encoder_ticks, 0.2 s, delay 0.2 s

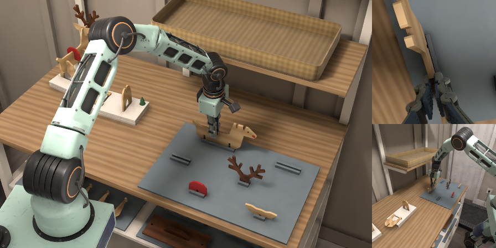R joints 5 54 -34 85 42 47 47, 571 -264 889, 13 -2 -99, -97 21 -13, 5. Torso joints 395. Base. Camera -719 -496 2085, 72 18 -67, 25 -97 0
2105,2660,1658,3019,2526,2580,2587,5,395,0,0,2048

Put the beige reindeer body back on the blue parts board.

2104,2686,1649,2980,2510,2619,2614,0,395,0,0,2048
